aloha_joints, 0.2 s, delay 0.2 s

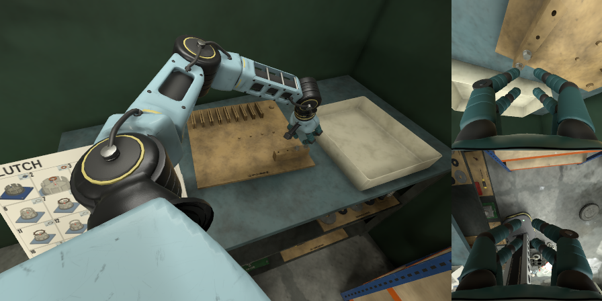R joints 95 64 -84 113 -84 99 -23, 434 -259 273, 0 0 -100, -30 -96 0, 15, tips 19 -16 131, 19 15 131, -19 16 131, -19 -16 131. L joints 94 55 -116 80 -100 49 132, 606 378 112, 38 7 -92, -18 98 0, 20, tips 19 18 131, 19 -18 131, -19 -18 131, -19 19 131. Torso joints 740. Base. Head 58 49. Camera 95 67 637, 34 56 -75, 85 -52 0
[1.642, 0.963, -2.031, 1.395, -1.741, 0.862, 2.308, 0.18, 0.019, 0.018, 0.131, 0.019, -0.018, 0.131, -0.019, -0.018, 0.131, -0.019, 0.019, 0.131, 1.665, 1.117, -1.468, 1.975, -1.464, 1.724, -0.401, 0.13, 0.019, -0.016, 0.131, 0.019, 0.015, 0.131, -0.019, 0.016, 0.131, -0.019, -0.016, 0.131, 0.740, 0.000, 0.000, 0.000, 1.020, 0.850]

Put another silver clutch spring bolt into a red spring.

[1.584, 0.936, -2.036, 1.353, -1.755, 0.808, 2.317, 0.18, 0.019, 0.018, 0.131, 0.019, -0.018, 0.131, -0.019, -0.018, 0.131, -0.019, 0.018, 0.131, 1.665, 1.117, -1.468, 1.975, -1.464, 1.724, -0.402, 0.13, 0.019, -0.016, 0.130, 0.019, 0.015, 0.131, -0.019, 0.016, 0.131, -0.019, -0.015, 0.130, 0.740, 0.000, 0.000, 0.000, 1.019, 0.850]
